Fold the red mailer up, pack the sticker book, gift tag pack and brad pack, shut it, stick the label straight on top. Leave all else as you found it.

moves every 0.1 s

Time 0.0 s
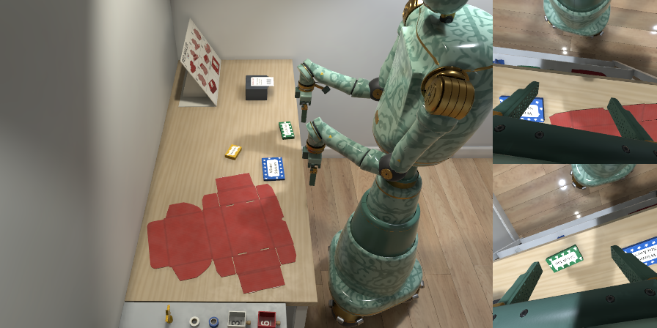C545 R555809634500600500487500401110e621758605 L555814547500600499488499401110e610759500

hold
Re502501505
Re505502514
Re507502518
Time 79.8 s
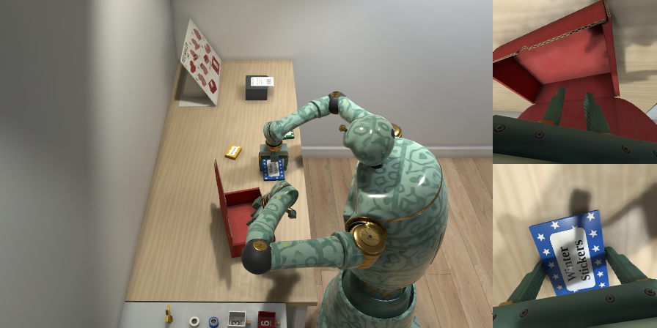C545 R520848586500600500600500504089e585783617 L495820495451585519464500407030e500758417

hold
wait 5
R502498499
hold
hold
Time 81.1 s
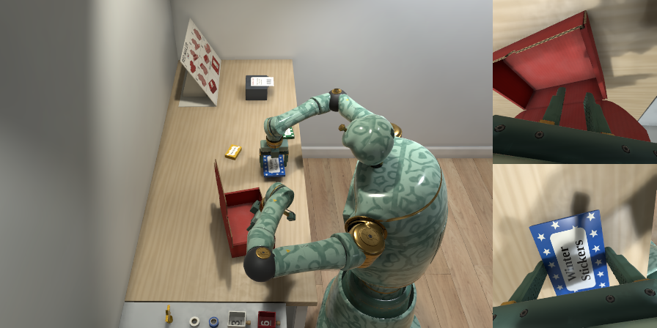C545 R520840585500600500600500503089e585779618 L496819486462591514464499407030e503758408

R486459464500522500500 L508495438489499472500
R480468454500530500500e464470480 L507495445491499475500
R478475448500533499500 L506495457493499480500
R478480446500535500500 L505496475495500488500
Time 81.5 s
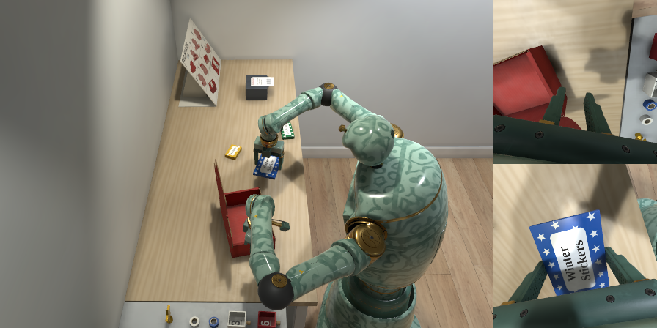C545 R513825567500600500593500463089e571767610 L499817463496600502465501406030e512758391

R478483445500535501500 L502498491
R477490444499536501500 L501499499499500499500
R476497444499535500500
R476501443500535500500
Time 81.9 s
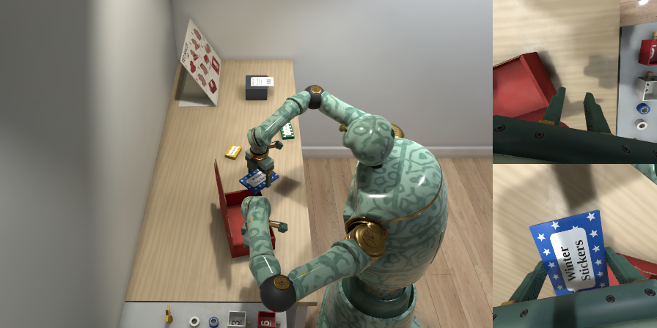C545 R503821543501600500562500422089e555758592 L500817461500600500465500406030e512758390

R477503444500534501500
R480503452499529502500
R485503463499523502500
R492502480499513501500
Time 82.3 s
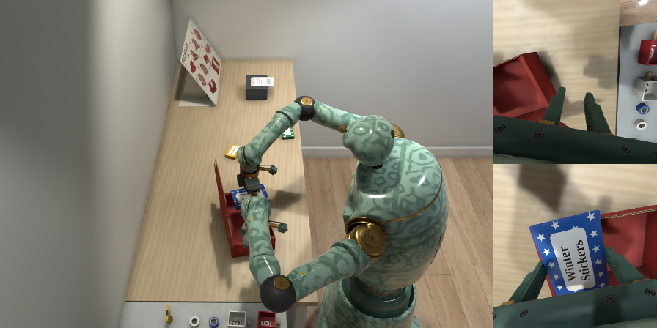C545 R495823523500600500523500403089e546756573 L499817461500600500465500406030e512758390

hold
hold
hold
hold
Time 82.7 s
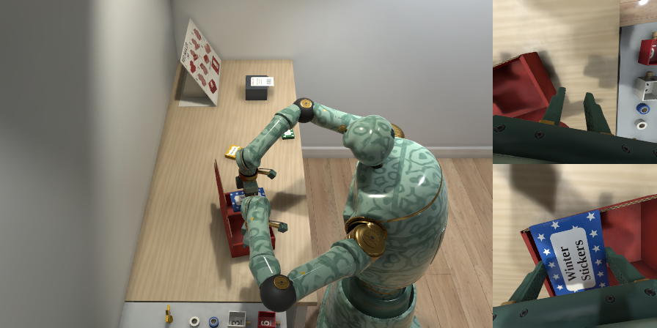C545 R494823521500600499520499402089e545756572 L500817461500600500465500406030e512758390

hold
R493507496501499500500
R486515492501498500500
R486525492500498500500 L500500499
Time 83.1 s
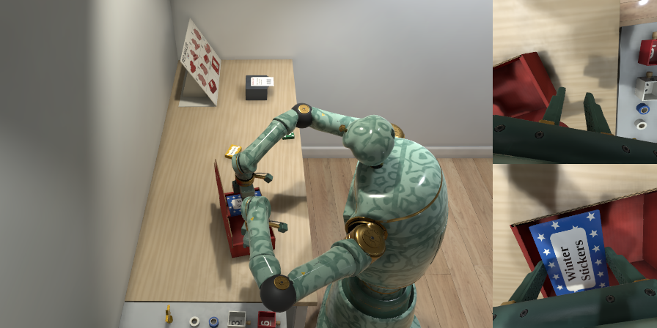C545 R490828519501600500521500402089e543759568 L499817461500600500465500406030e512758390

R491531495
R496534498
R499534499
R500529500
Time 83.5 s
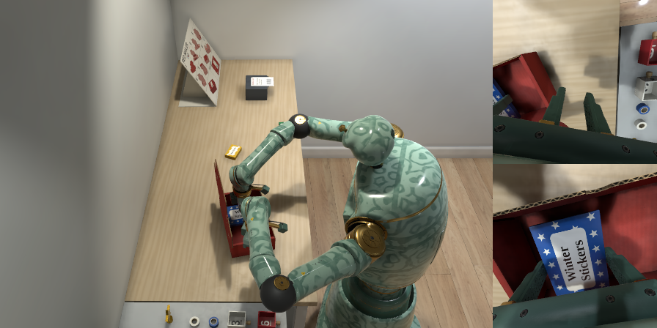C545 R489842518501600500522500402089e542769565 L499817461500600500465500406030e512758390

R500522500
R500513500
R500506500500500501513
hold
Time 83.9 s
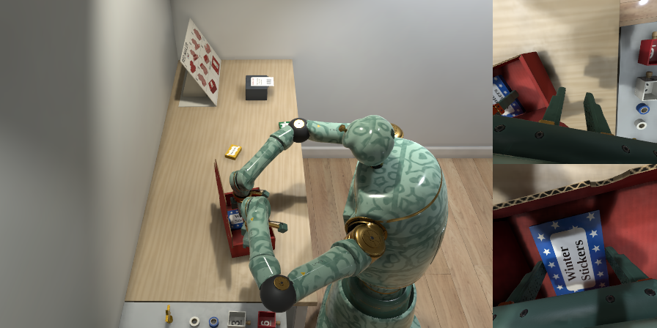C545 R488847518500600500522500402102e541773564 L499817461500600500465500406030e512758390

R501500500500500500500
hold
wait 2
R503479500
R506458501e503470508
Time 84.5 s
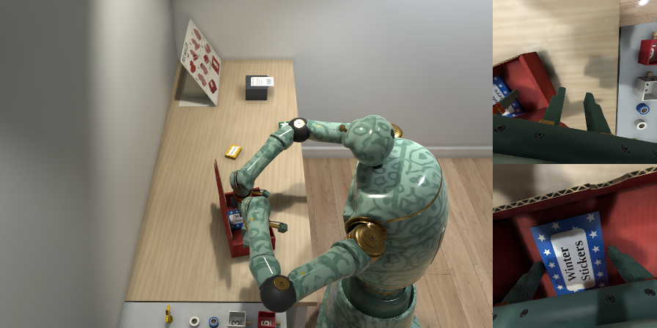C545 R489845518500600500522500402102e542772565 L499817461500600500465500406030e512758390

R508444504500499500500e505461510
R511443508500498500484
R515456525500493499500
R520473543500487499500
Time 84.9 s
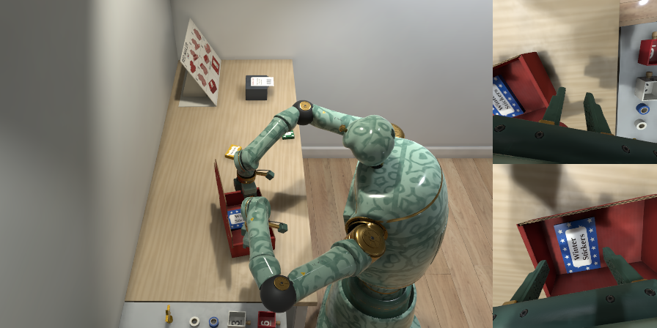C545 R493823523499600500527500404086e545757573 L499817460500600500465500406030e512758390

R523489554500483499500
R523498558500481499500
R523503559501481499500
R523503559501481499500
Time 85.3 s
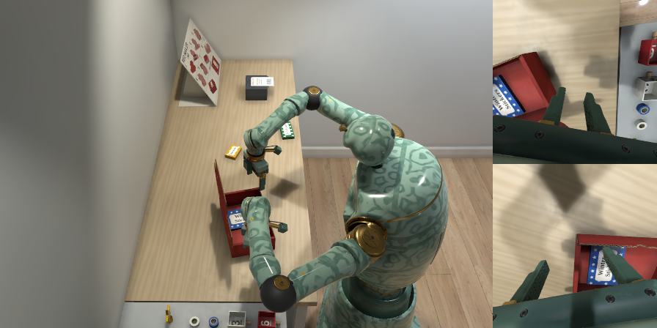C545 R502821547500600500551500414086e557758594 L499817461500600500465500406030e513758390

R524503559500481499500
R524504559500482499500
R524504559501482500500
R524504559501481500500
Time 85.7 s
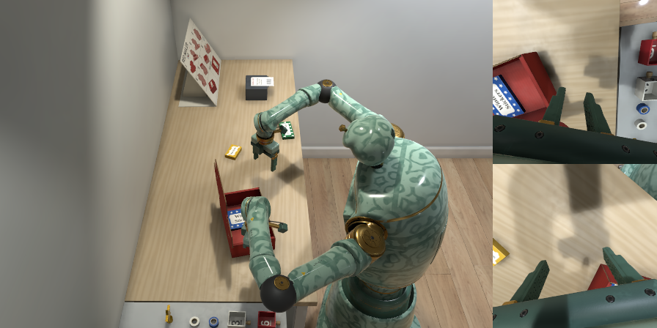C545 R511823572500600500572500431086e573763610 L499817461500600500465500406030e513758390

R523503559500481499500
R523503558500481499500
R523503558501482500500
R523504558501482500500
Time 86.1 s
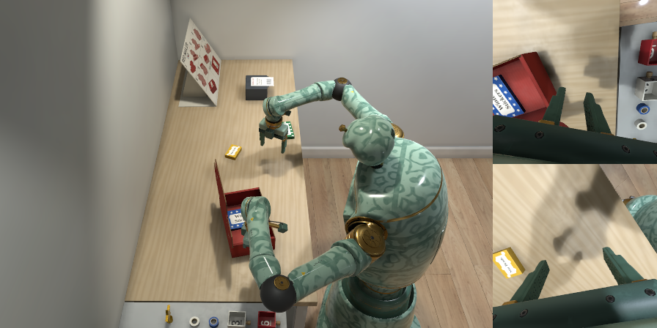C545 R521824597500600499588500453086e590768620 L499817461500600500465500406030e513758390

R523503558501482500500
R523503558501481500500
R523503558501481500500
R523503558500482500500
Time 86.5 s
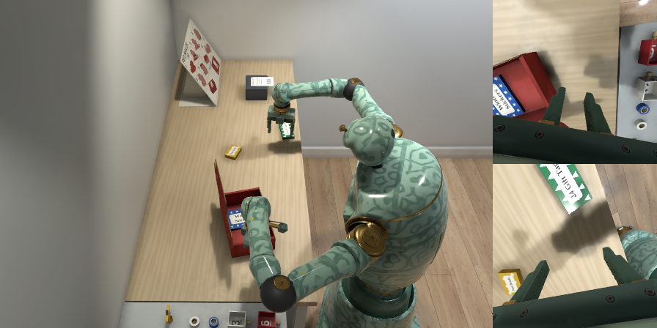C545 R530826622500600500598500479086e603772624 L500817461500600500465500406030e512758390

R522504557500482500500e517501503
R522504556501482500500
R519502548501484500500
R515501537501488500500
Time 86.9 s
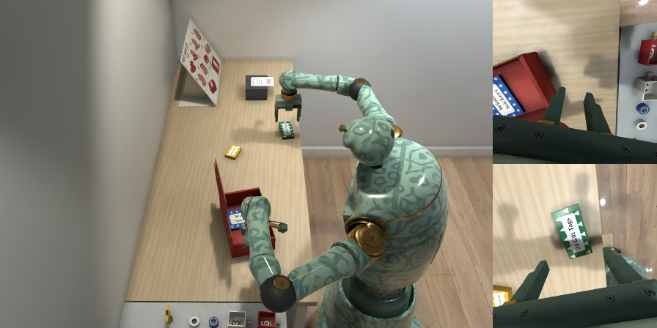C545 R539827645500600499600500505086e609773625 L500817461500600500465500406030e512758390

R508500520501493500500
R502500507
hold
hold
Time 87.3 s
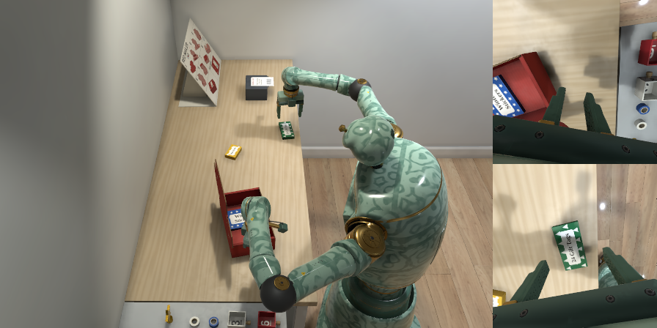C545 R541828650500600500599500511086e609773625 L500817461500600500465500406030e512758390

hold
hold
R499508497
R498518496
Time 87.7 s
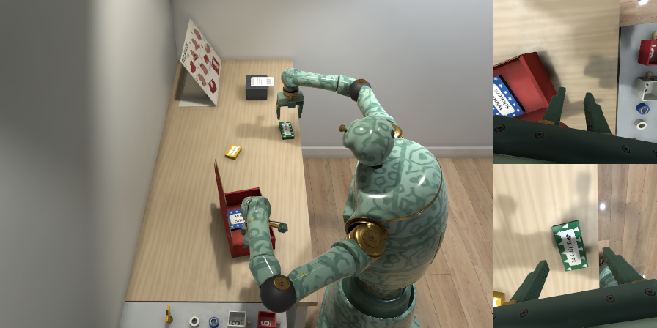C545 R541830650500600500599500511086e609774625 L500817461500600500465500406030e512758390

R497524495
R497525496
R498526497
R499526498
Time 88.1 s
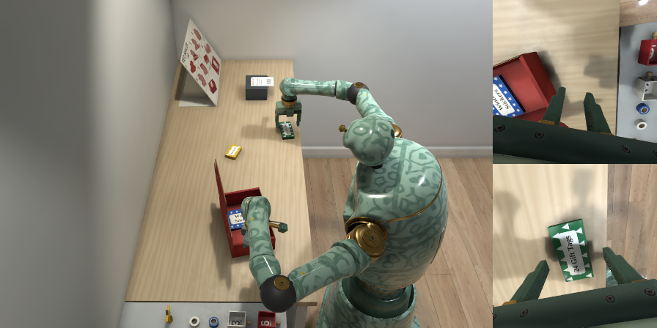C545 R540841648500600500599500511086e607778625 L500817461500600500465500406030e512758390

R500523499
R500517499
R500509500
hold
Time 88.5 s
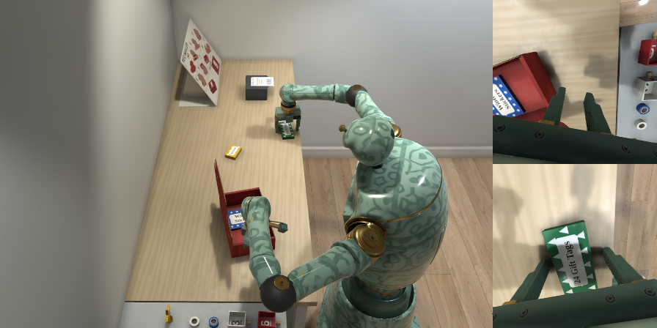C545 R539848648500600500599500511086e607780624 L500817461500600500465500406030e512758390

hold
R501499499500499500461
hold
hold
